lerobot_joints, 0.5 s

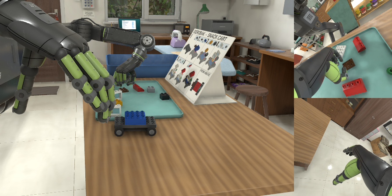R joints 139 88 -105 111 89 -87 23, 402 -422 1046, 1 0 -100, 100 0 1, 96, tips 15 -12 123, 21 106 124, 4 106 125, -13 107 122, -28 104 102. L joints 90 66 -99 71 115 -111 -143, 380 457 825, 0 -1 -100, 87 50 0, 11, tips 17 -28 106, 17 -65 108, 6 -44 74, -10 -40 66, -22 -39 60. Torso joints 309. Base. Camera 528 -783 1180, -4 95 -31, 100 4 2
{"right_j1.pos": 139.4, "right_j2.pos": 87.7, "right_j3.pos": -105.5, "right_j4.pos": 111.3, "right_j5.pos": 89.1, "right_j6.pos": -86.5, "right_j7.pos": 23.4, "right_grip.pos": 100, "right_thumb_x.pos": 15.0, "right_thumb_y.pos": -12.0, "right_thumb_z.pos": 123.1, "right_index_x.pos": 21.1, "right_index_y.pos": 105.6, "right_index_z.pos": 124.2, "right_middle_x.pos": 4.0, "right_middle_y.pos": 106.3, "right_middle_z.pos": 125.3, "right_ring_x.pos": -12.5, "right_ring_y.pos": 106.7, "right_ring_z.pos": 121.6, "right_little_x.pos": -28.1, "right_little_y.pos": 104.4, "right_little_z.pos": 102.2, "left_j1.pos": 89.8, "left_j2.pos": 66.1, "left_j3.pos": -98.8, "left_j4.pos": 71.1, "left_j5.pos": 114.7, "left_j6.pos": -111.5, "left_j7.pos": -142.8, "left_grip.pos": 12, "left_thumb_x.pos": 17.5, "left_thumb_y.pos": -28.4, "left_thumb_z.pos": 106.3, "left_index_x.pos": 17.4, "left_index_y.pos": -65.4, "left_index_z.pos": 107.8, "left_middle_x.pos": 6.3, "left_middle_y.pos": -43.6, "left_middle_z.pos": 74.3, "left_ring_x.pos": -10.0, "left_ring_y.pos": -40.4, "left_ring_z.pos": 66.0, "left_little_x.pos": -21.5, "left_little_y.pos": -38.8, "left_little_z.pos": 60.0, "t1.pos": 308.8, "forward.pos": 0.0, "left.pos": 0.0, "turn_left.pos": 0.0}

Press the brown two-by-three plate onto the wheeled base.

{"right_j1.pos": 139.4, "right_j2.pos": 87.7, "right_j3.pos": -105.5, "right_j4.pos": 111.3, "right_j5.pos": 89.1, "right_j6.pos": -86.5, "right_j7.pos": 23.5, "right_grip.pos": 100, "right_thumb_x.pos": 14.9, "right_thumb_y.pos": -12.0, "right_thumb_z.pos": 123.1, "right_index_x.pos": 21.1, "right_index_y.pos": 105.6, "right_index_z.pos": 124.3, "right_middle_x.pos": 3.9, "right_middle_y.pos": 106.3, "right_middle_z.pos": 125.3, "right_ring_x.pos": -12.6, "right_ring_y.pos": 106.7, "right_ring_z.pos": 121.6, "right_little_x.pos": -28.2, "right_little_y.pos": 104.3, "right_little_z.pos": 102.2, "left_j1.pos": 87.1, "left_j2.pos": 65.6, "left_j3.pos": -99.0, "left_j4.pos": 70.4, "left_j5.pos": 114.2, "left_j6.pos": -108.9, "left_j7.pos": -144.1, "left_grip.pos": 11, "left_thumb_x.pos": 17.5, "left_thumb_y.pos": -28.3, "left_thumb_z.pos": 106.3, "left_index_x.pos": 17.3, "left_index_y.pos": -65.4, "left_index_z.pos": 107.8, "left_middle_x.pos": 5.4, "left_middle_y.pos": -43.6, "left_middle_z.pos": 74.6, "left_ring_x.pos": -10.0, "left_ring_y.pos": -40.1, "left_ring_z.pos": 65.4, "left_little_x.pos": -21.1, "left_little_y.pos": -38.9, "left_little_z.pos": 60.3, "t1.pos": 308.8, "forward.pos": 0.0, "left.pos": 0.0, "turn_left.pos": 0.0}
